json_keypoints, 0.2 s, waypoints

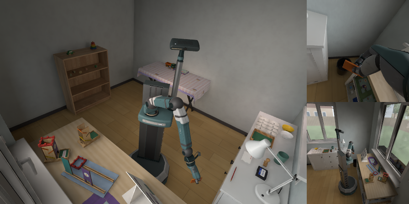R 480 466 132, -13 27 -95, 92 39 -2, 0, tips 14 38 124, 20 53 125, 4 54 125. Base. Camera 1254 206 1284, -81 -13 -56, -22 97 8
{"arm": {"points": [495.5, 432.7, 246.7, 470.3, 461.8, 132.6, 488.9, 469.6, 132.2], "thumb": [14.5, 38.1, 123.8], "index": [20.1, 52.5, 125.4], "middle": [4.4, 54.0, 125.0]}, "base": [0.0, 0.0, 0.000]}

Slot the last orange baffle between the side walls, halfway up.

{"arm": {"points": [495.3, 432.2, 247.0, 470.3, 461.4, 132.9, 488.7, 469.2, 132.6], "thumb": [16.9, 53.0, 118.4], "index": [20.2, 41.6, 120.8], "middle": [4.7, 50.0, 122.9]}, "base": [9.9, -0.5, -0.108]}
